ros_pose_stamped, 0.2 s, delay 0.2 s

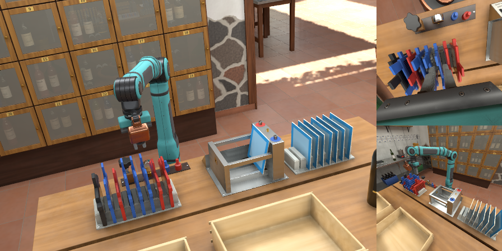R 544 -71 1135, 0 0 -100, -20 98 0, 20. Base. Camera 1771 102 1829, -89 1 -46, 7 99 -12
pose: {position: {x: 0.5440, y: -0.0711, z: 1.1353}, orientation: {x: -0.103, y: 0.995, z: 0.002, w: 0.000}}
gripper: {position: 0.0201}
base: {forward: 0.0000, left: 0.0000, turn_left: 0.000}

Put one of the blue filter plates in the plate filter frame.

pose: {position: {x: 0.5399, y: -0.0792, z: 1.0794}, orientation: {x: -0.103, y: 0.995, z: 0.000, w: -0.001}}
base: {forward: 0.0000, left: -0.0001, turn_left: 0.000}
